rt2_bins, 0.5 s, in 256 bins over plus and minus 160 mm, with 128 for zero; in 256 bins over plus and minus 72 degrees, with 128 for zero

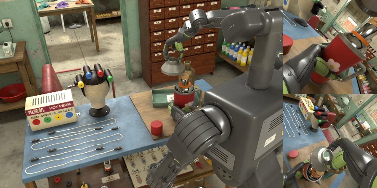R 509 -112 356, 0 0 -100, 96 28 0, 42, tips 15 17 124, 24 75 126, 6 74 125, -10 43 56, -22 42 51. L 471 -152 98, 47 -86 -21, -88 -47 -2, 96, tips 19 11 123, 23 -108 123, 5 -103 126, -12 -103 122, -28 -104 102. Base. Camera -324 632 859, 71 -47 -53, -58 -81 -5

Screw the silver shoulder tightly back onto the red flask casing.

0 102 98 126 128 128 136 181 128 128 128 128 128 128 128 128 128 128 128 128 128 128 128 128 128 128 128 128 128 25 128 128 128 128 128 128 128 128 128 128 128 128 128 128 128 128 128 128
